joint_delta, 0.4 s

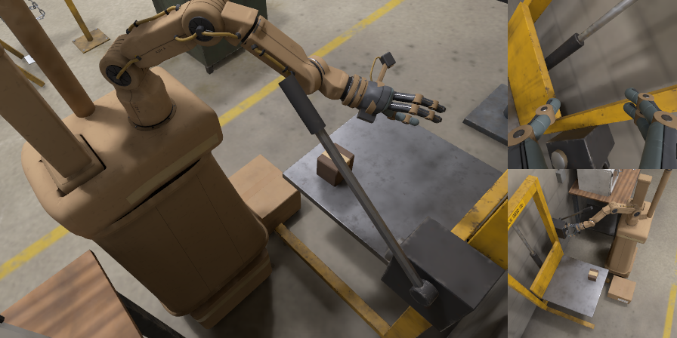R joints 53 56 75 21 -27 27, 405 -491 1112, 50 -81 -31, -29 -49 82, 74, tips 0 -45 122, 10 43 123, -10 43 123. Torso joints 555. Camera -92 -675 1619, 30 51 -80, 76 -64 -12

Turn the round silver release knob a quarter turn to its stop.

R500596557804133423501t500500500i500500500m500500500
